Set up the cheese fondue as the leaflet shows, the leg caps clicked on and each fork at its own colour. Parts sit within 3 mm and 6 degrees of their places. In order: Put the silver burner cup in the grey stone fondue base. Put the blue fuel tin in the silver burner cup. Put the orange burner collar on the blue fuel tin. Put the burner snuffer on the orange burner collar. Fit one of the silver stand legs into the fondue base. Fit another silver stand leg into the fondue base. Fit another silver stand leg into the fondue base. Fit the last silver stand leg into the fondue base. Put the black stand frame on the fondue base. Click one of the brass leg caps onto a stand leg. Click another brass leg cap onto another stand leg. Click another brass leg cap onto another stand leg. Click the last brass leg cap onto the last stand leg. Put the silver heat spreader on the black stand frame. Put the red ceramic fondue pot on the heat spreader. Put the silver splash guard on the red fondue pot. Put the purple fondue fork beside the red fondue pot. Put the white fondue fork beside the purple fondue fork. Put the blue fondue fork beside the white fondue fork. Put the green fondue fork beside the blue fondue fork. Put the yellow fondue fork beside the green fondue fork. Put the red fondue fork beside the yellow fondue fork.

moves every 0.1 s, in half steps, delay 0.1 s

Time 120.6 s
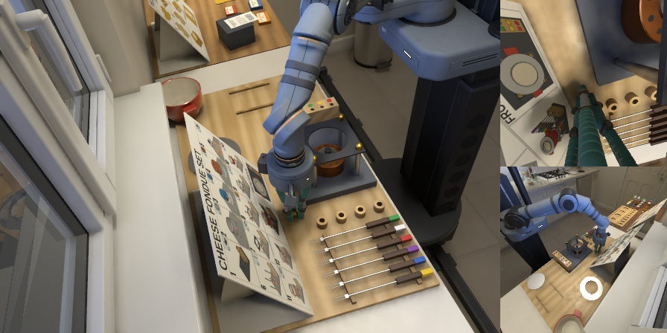C547 R497711402500600500578500563015e522604443

hold
hold
hold
hold
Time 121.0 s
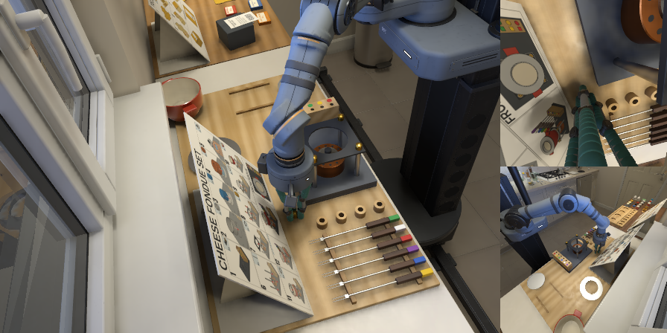C547 R497711402500600500578500562014e522604443

R500490500
R500480502
R497464512
R493450524
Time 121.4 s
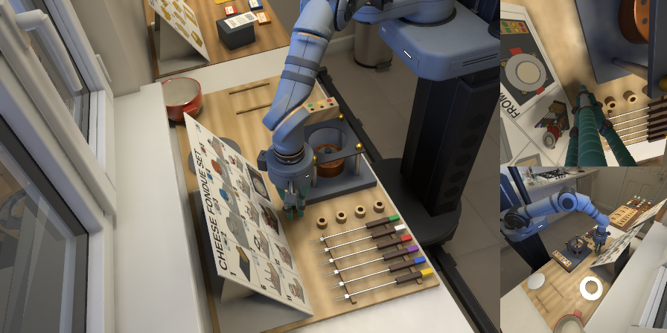C547 R497708402500600500578500563014e522602444

R490436541e498452542
R487430555e497448552
R483428567e497442562
R486430571
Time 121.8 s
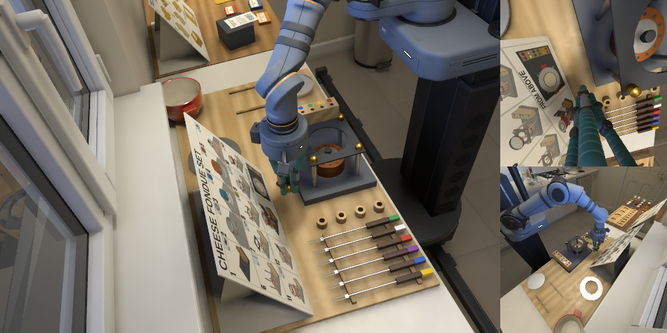C547 R495694412499600499578501563014e522592453

R494434574
R506440576
R520448577
R532454576
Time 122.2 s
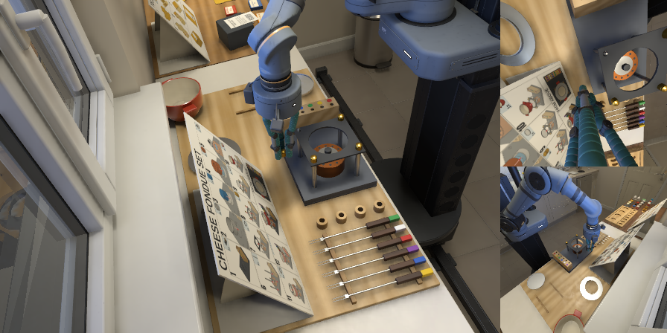C547 R494679428499600499578501563014e524578468

R540466572
R541482564
R533498548
R522510533502502498500
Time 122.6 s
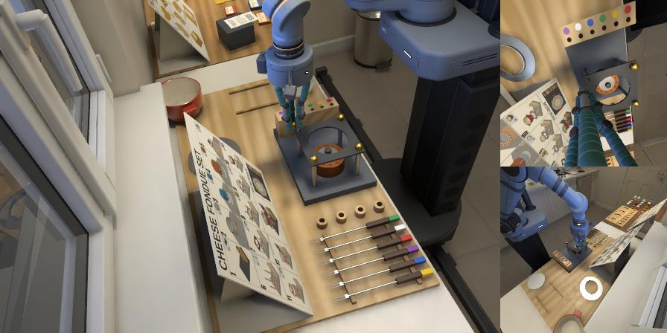C547 R502673443499600499578501563014e531568482

R513518517
R506520506
hold
R500502500
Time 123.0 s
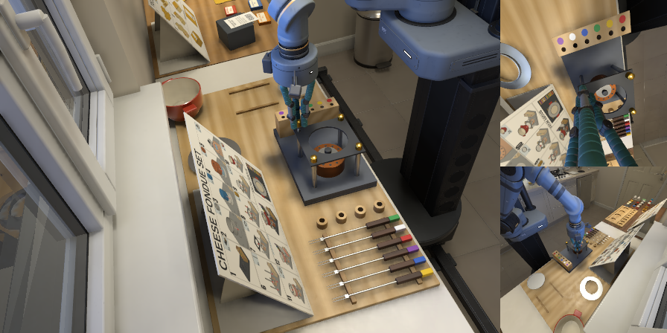C547 R505677446500600500579500562014e532567484

hold
hold
hold
R498506500
R498514500
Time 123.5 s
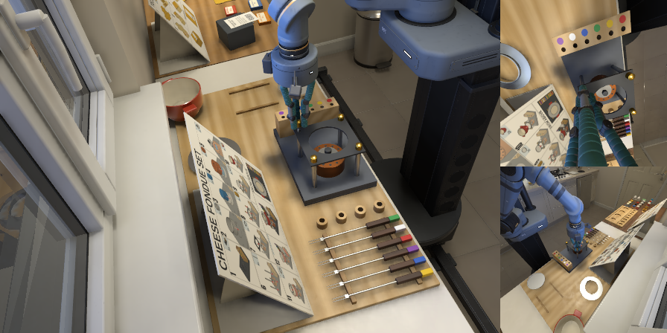C547 R505677446500600500579500562014e532567484

R498516500
R500516500
R500514500
R500512500
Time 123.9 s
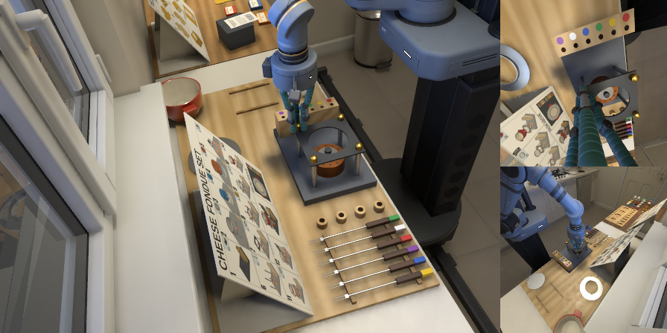C547 R505680446500600500579500562014e531569483

R500510500
R500510500
R500506500
R500500502
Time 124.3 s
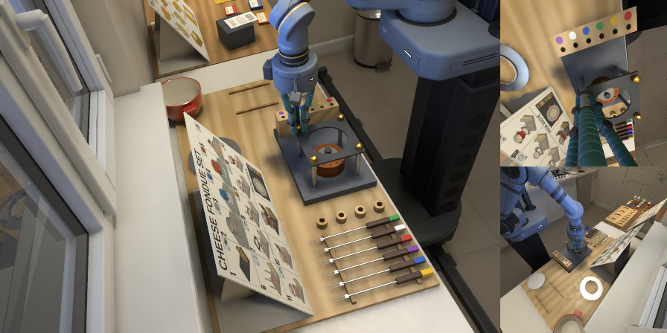C547 R505681446500600499579500562014e530569483

hold
R500500500
hold
hold
R500502500
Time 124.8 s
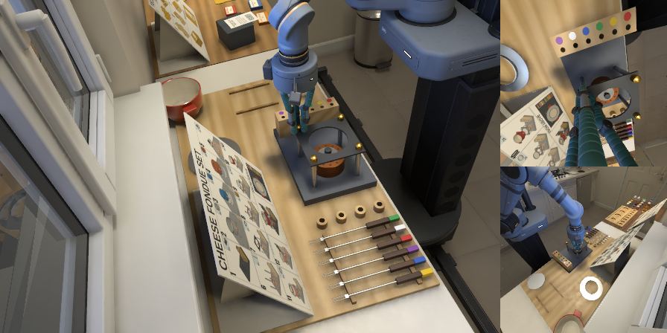C547 R505681446500600500579500562014e530569483

R500506500
R500510500
R500514500
hold
R500510500
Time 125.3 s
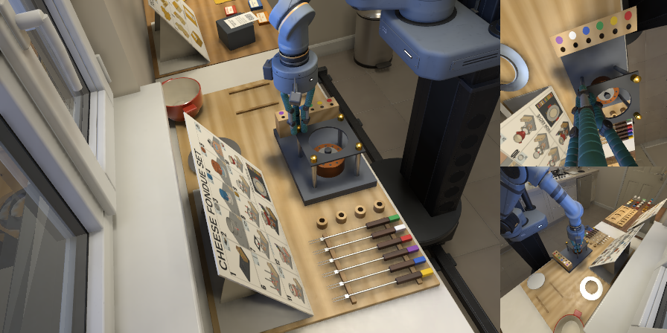C547 R505681446500600500579500562014e530570482

R500504500
R500498500
R500496500
hold
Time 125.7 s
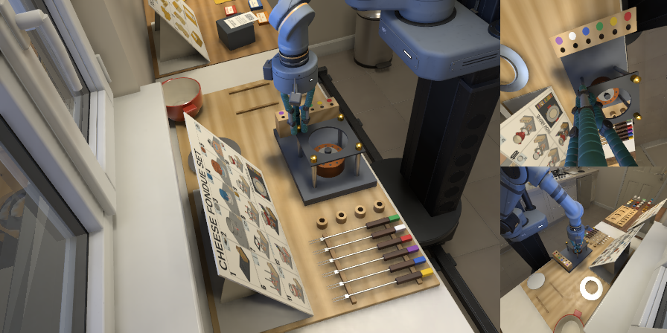C547 R505681446500600500579500562014e530569483

hold
hold
R500498498500500500514
hold
hold
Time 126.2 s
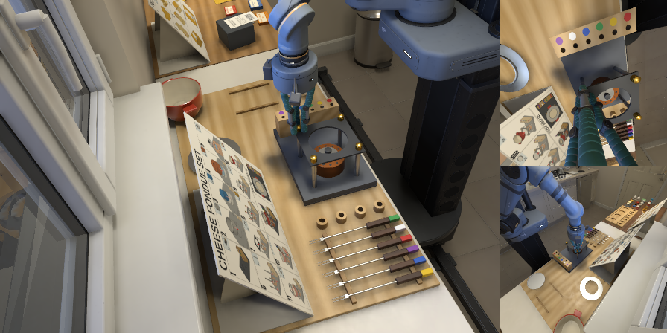C547 R505681446500600500579500562017e530569482

hold
hold
hold
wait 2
R500490500500500500540
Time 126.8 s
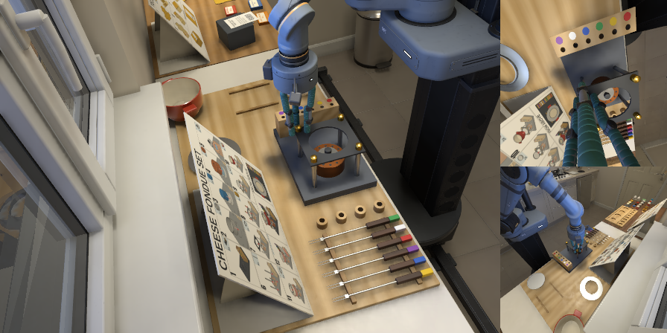C547 R505681446500600500579500562028e530569482

R500478502500500500540
R500462504500500500540
R501452510500500500540
R501458526500500500540
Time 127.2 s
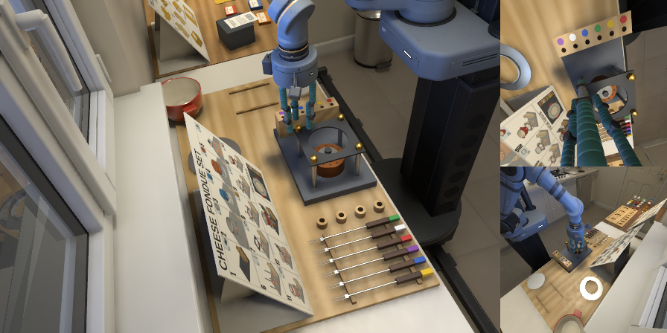C547 R505676447500600500579500562045e532567485

R502474544500500500540
R501498566500500500540
R502520582500498500540
R505534594502498500540
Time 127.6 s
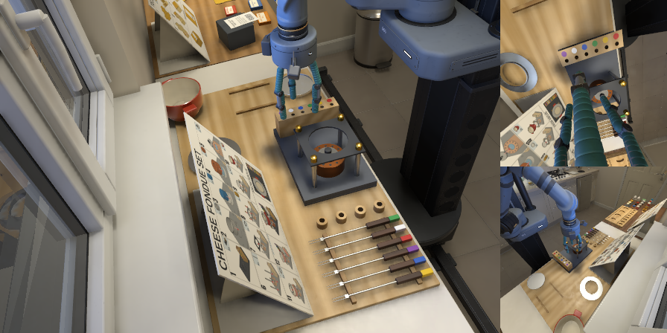C547 R505671456500600500579501562081e535563494

R505538596502500500539
R505540598
R505538598500500498500e497506554
R505538598
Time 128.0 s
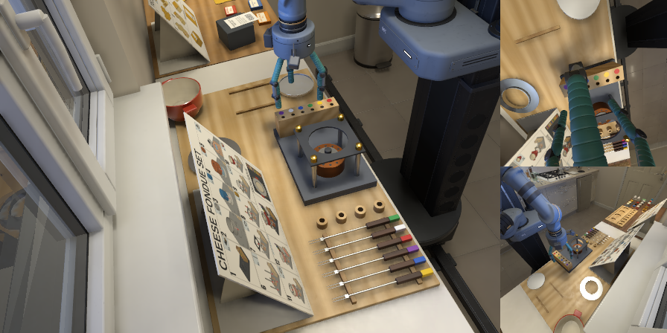C547 R506679477499600500578501562116e535562504

R505538598
R505540596
R503540596
R503538598
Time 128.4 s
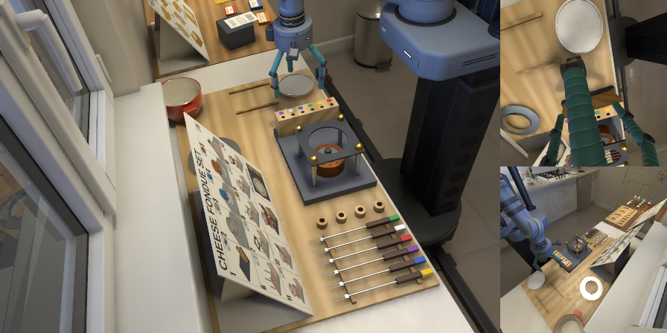C547 R507688498500600500578500563128e533564515

R505540598
R505544590
R504546580
R503546562
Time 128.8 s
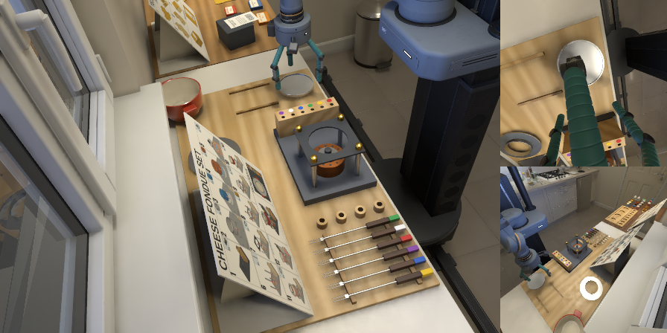C547 R508697519500600500578500563128e527568527

R502542542e479534525
R499534522e489532515
R500524508e494520504
R500512502e502510502
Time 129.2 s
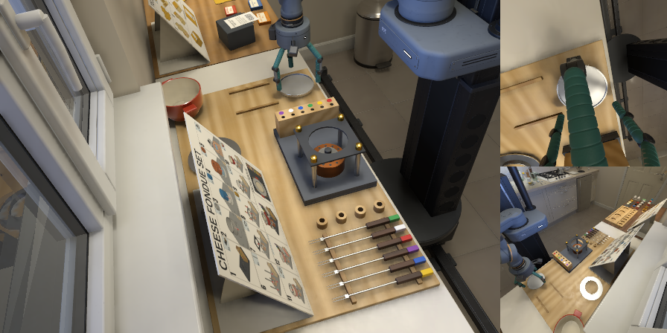C547 R509706529500600500578500562128e523576533

Re502502500
hold
hold
hold
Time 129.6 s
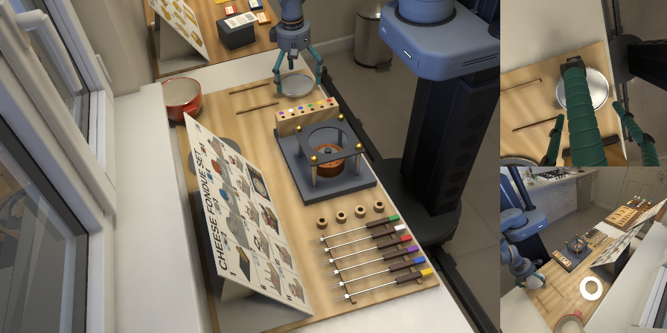C547 R509708530500600500578500562128e522577533

R498508500
R498516502
R496518502
R496516502
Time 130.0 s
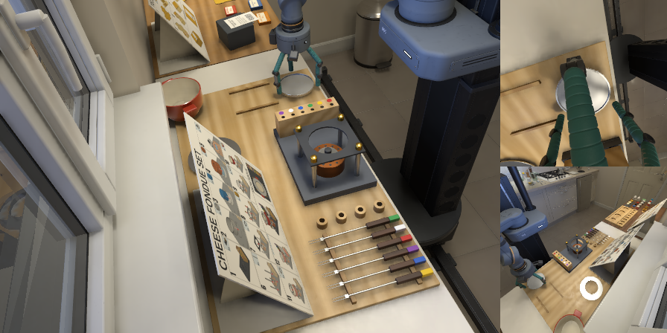C547 R508710530500600500578500563128e521579533

Re500510504
R500504500
hold
R500500500500498500500
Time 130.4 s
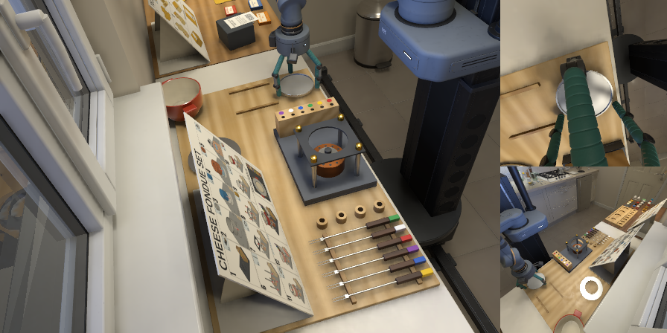C547 R508712530500600500578500562128e520581533

hold
hold
R500500500500500500460
R500500500500500500460
R500500500500500500460
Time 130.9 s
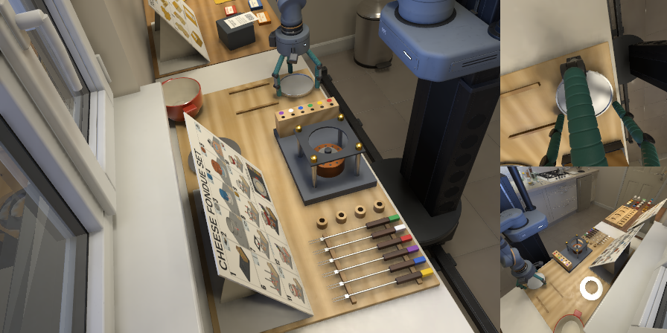C547 R508712530500600500578500563128e520581533

R500500500500500500460
R500500500500500500490
R500500500500500500490
R500500500500500500490
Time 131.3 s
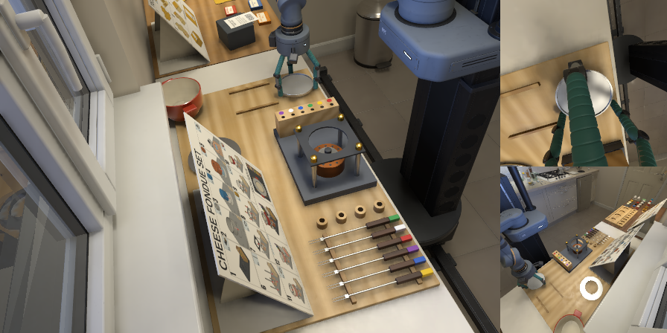C547 R508712530500600500578500563117e520581533

hold
hold
hold
R500490498
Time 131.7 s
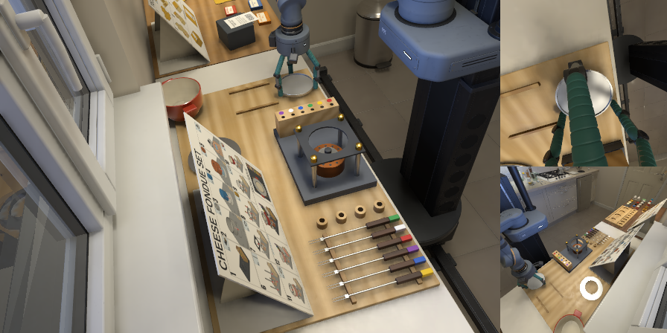C547 R508712530500600500578500563116e520581533

R500478496
R503464486500498500500
R505450472500494500500
R507442450500490500500
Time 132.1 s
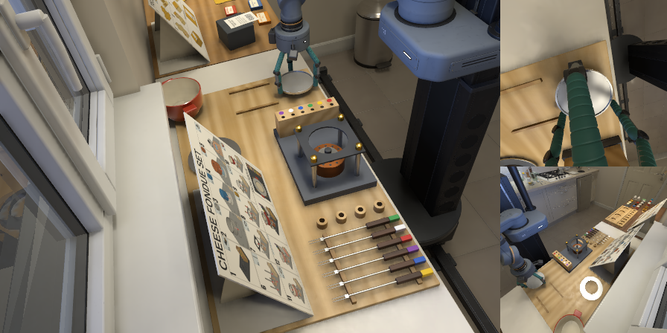C547 R508707529500600500577500563116e523577532

R511440433500488500500
R510442421500486500500
R512444415500484498500
R514444413500484498500
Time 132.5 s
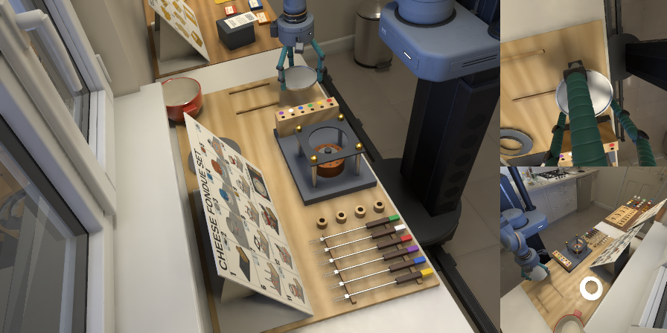C547 R510695515499600500571500570116e532567525

R514444413498484500500
R512444411498484500500
R512448411500484500500
R513454409500484500500
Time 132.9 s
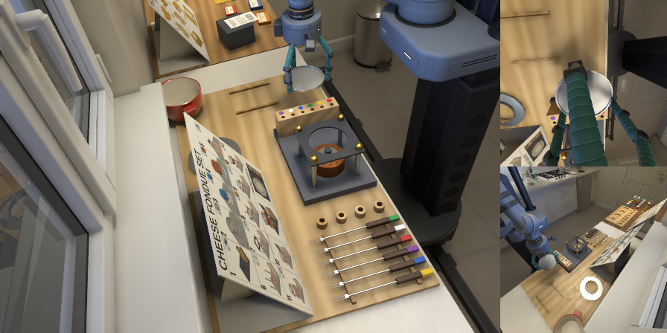C547 R513682496499600500562500578116e540561518

R513462405500482498500
R515470403498482498500
R513478401498482500500
R515484399498482500500
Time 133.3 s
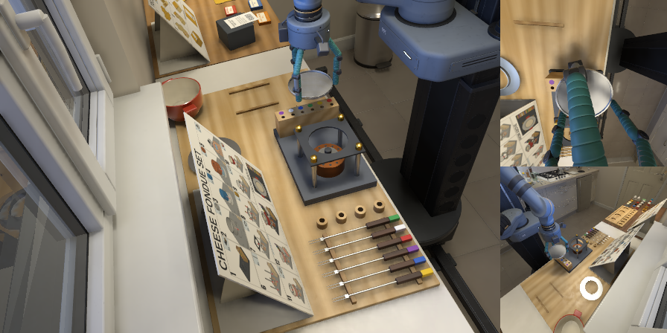C547 R516673476500600500551500586116e543559508

R515488397500482500500
R515490399498480500500
R515492401498480500500
R514504415498484500500
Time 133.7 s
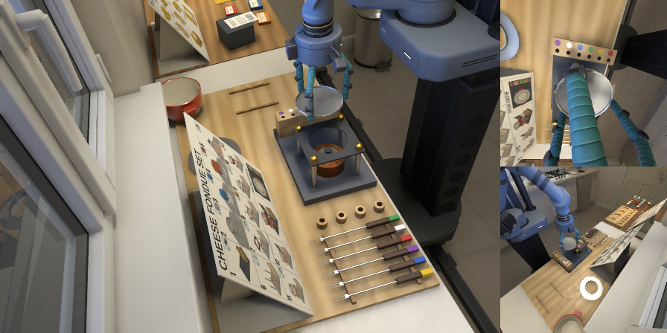C547 R519671453500600501538499592116e542562494

R510518429498488502500
R506530454498492502500e494530458
R503536474498494500500
R501532490
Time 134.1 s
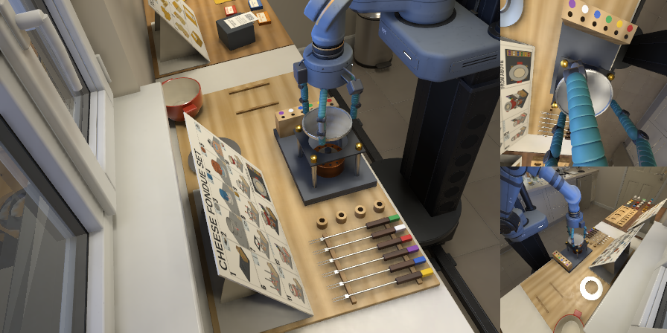C547 R521674437500600501529499596116e540567481

R500524498
R500512502
hold
hold
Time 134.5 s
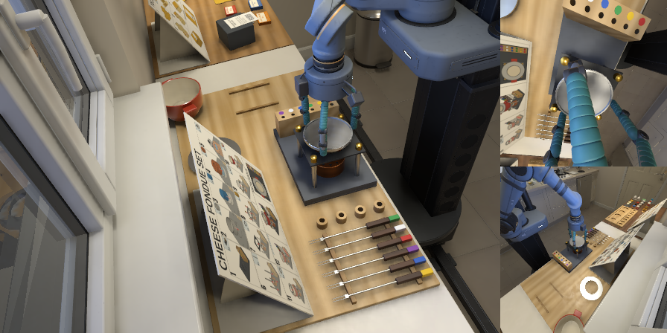C547 R522680436500600500528500596116e539570478

hold
hold
R500500500
R502504500
R502506500
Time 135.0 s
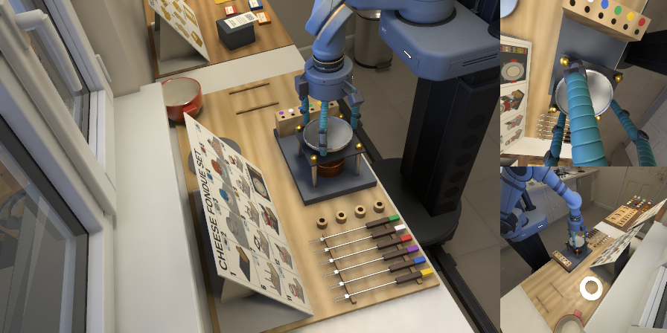C547 R522680436500600500528500596116e539570478

R500508500
R500508500
R500508500
R500506502
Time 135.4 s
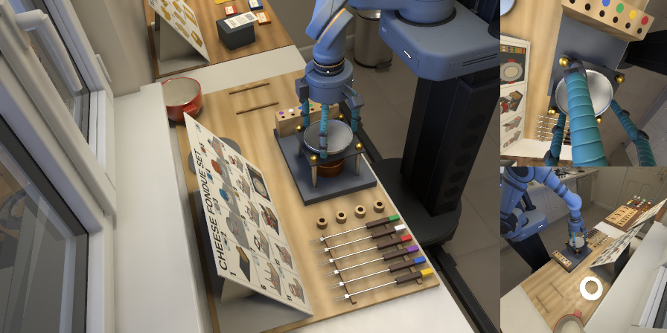C547 R522682436500600500528500596116e539571478

R500506502
R500504500
R500502500
hold
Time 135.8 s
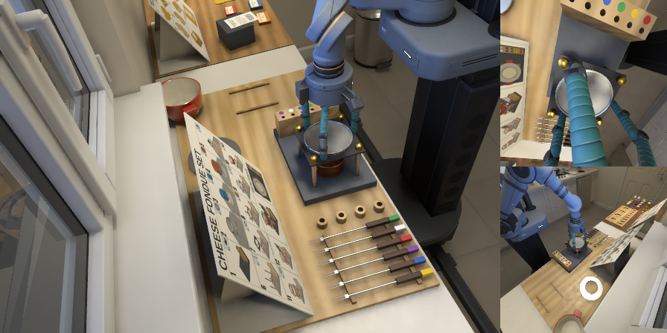C547 R522684436500600500528500596116e539571477

hold
R500500500500500500512
hold
hold
hold
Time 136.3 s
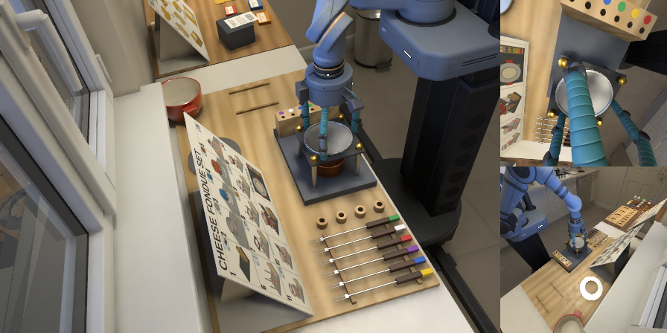C547 R522684436500600500528500596122e539572477

R502498500
R500490500
R500480500
R500476500
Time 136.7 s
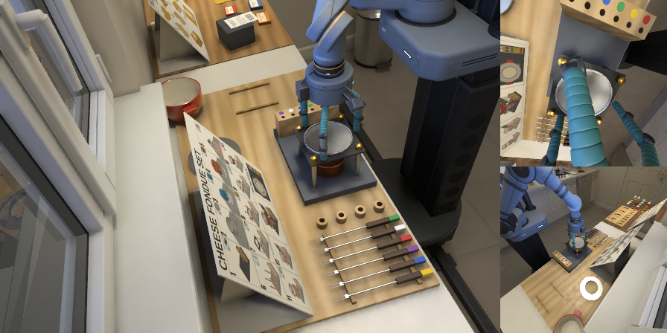C547 R522683436500600500528500596128e539571477

R500478500
R500486500
hold
hold
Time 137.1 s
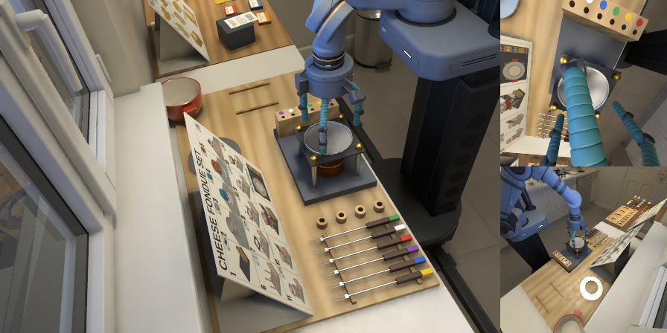C547 R522678436500600500528500596128e540569479

hold
R500492500500500500460
R496482502500500500460
R487476513500496500460
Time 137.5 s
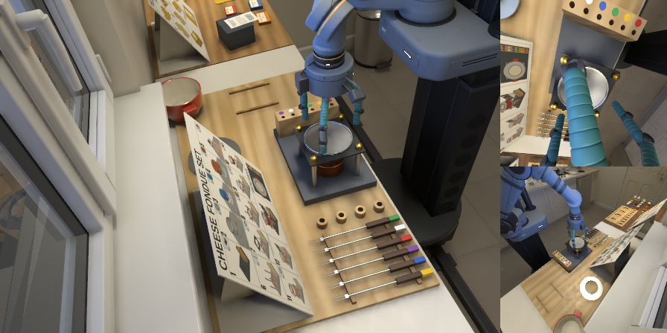C547 R522677436500600500528500596124e540569479

R473474525500492500460
R456480540500486500460
R443490553500482500460
R433500563500480500460
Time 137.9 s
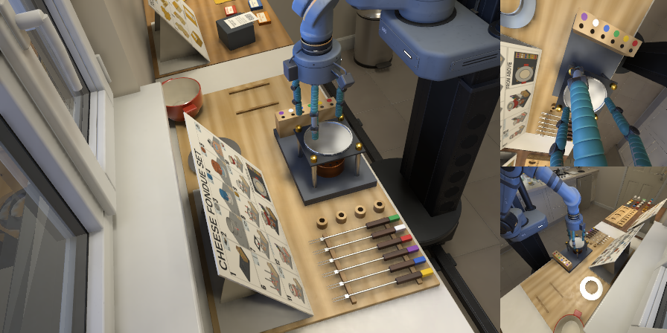C547 R514672443500600499519501598091e538566485

R427506570502478500460
R424508572502476500460
R423508570500476500460
R423508570500476500468
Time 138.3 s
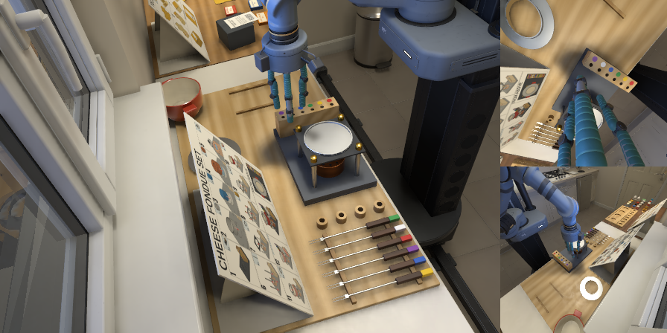C547 R498674458500600500502500600054e531566493

R423508570500476502500
R423510570500474502500
R424510572502474502500
R424508572502476502500
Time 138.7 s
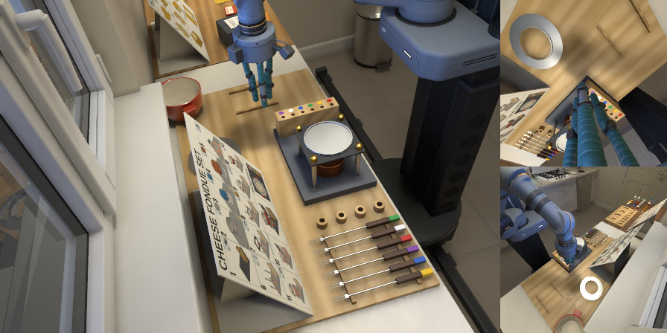C547 R482676474500600499483501599027e523569501

R424508572500476502500
R424508572500476500500
R425508570500476500500
R423510568500476502500
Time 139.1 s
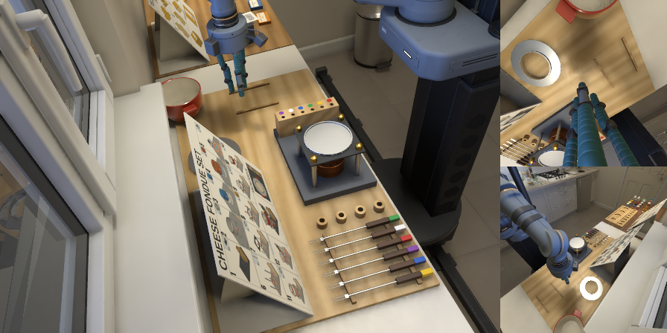C547 R465677490501600500465501594027e513574508

R423510570500476502500
R424510572502474502500
R423510570502476502500
R429516564500478502500
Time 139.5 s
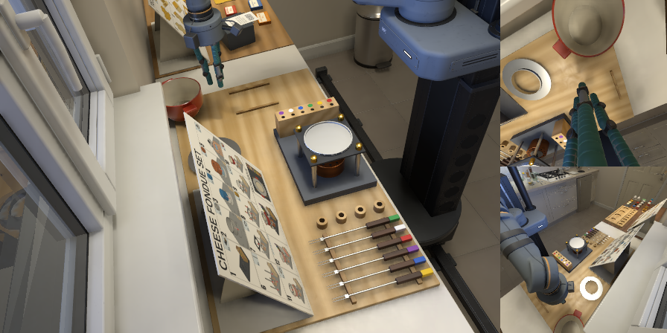C547 R448679505501600500448501586027e502583515

R439522557500480502500
R452528544500484502500
R465530530500488502500
R481528515
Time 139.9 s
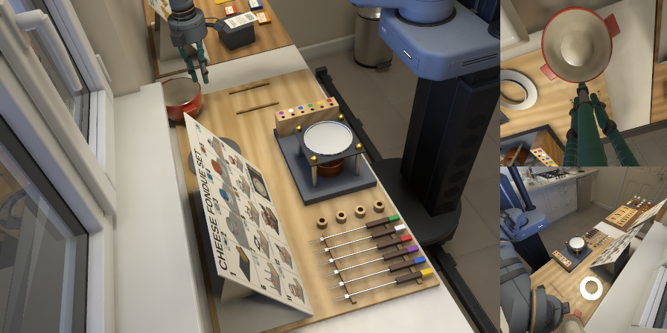C547 R436684517501600499437502578027e493595520

R492522504
R498510500
hold
R500500500
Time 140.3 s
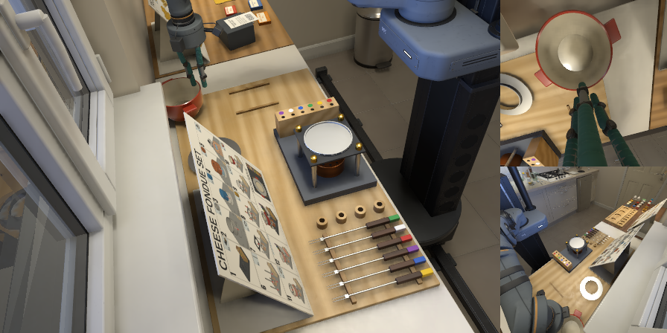C547 R435688518501600499436501577027e491599521

hold
hold
hold
R498510500
R496524500
